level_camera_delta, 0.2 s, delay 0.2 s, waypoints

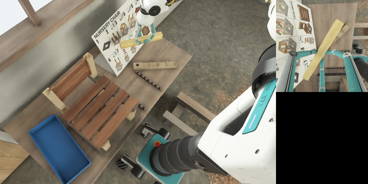R 82 783 645, 0 100 0, 35 0 -94, 26, tips 0 -25 199, 14 9 198, -14 9 198. Base. Camera 966, 7 92 40, 100 -8 0

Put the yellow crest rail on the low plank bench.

R575571555500509500486t500516495i497489498m503489498 B500500500
